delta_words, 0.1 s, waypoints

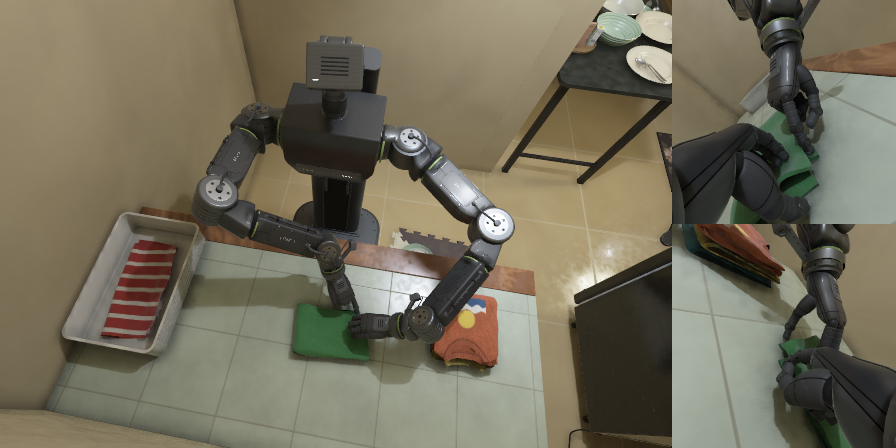R 48 1037 301, 0 100 0, 44 0 -90, 0, tips 28 66 79, 24 92 102, 4 34 54, -9 31 50, -19 31 46. L 100 1027 222, -23 97 3, 97 24 -11, 45, tips 13 -10 105, 17 -68 105, 3 -68 105, -10 -68 102, -23 -70 92. Base. Camera 1909, 2 89 46, 100 -2 0

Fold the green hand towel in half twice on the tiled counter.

R left 1 down 1 tipaway 0t500500500i499499501m500500501r500500500l500500500 L down 2 tipaway 0 close 1t500500500m500499500r500499500l500500500 B500500500
